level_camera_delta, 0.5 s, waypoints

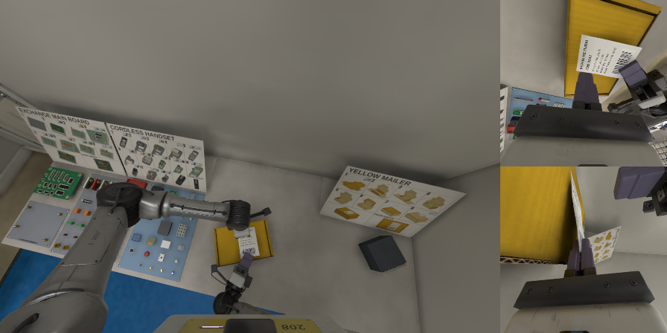R -6 821 -67, 45 16 88, -3 -98 20, 0. L -30 767 41, 3 99 -17, 17 -17 -97, 0. Base. Head 0 69. Camera 920, 0 93 36, 100 0 0

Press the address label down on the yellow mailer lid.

R499506500499500500512 L514565487500500500501 B500500500 E501500
